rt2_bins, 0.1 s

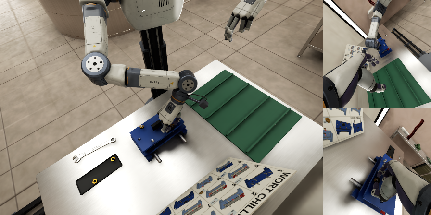R 552 -90 87, 1 0 -100, 41 -91 0, 10, tips 17 29 106, 18 63 108, 6 44 63, -9 42 57, -22 42 52. L 388 244 347, 0 0 -100, -37 93 0, 70, tips 15 -5 125, 24 -89 125, 6 -89 125, -10 -40 66, -22 -40 59. Base. Camera 898 -171 745, -57 9 -82, 29 95 -10

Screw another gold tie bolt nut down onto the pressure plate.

0 128 128 128 128 128 170 214 128 128 127 128 128 128 128 129 130 128 128 128 127 129 129 128 128 128 128 128 128 68 128 128 128 128 128 128 128 128 128 128 128 128 128 128 128 128 128 128
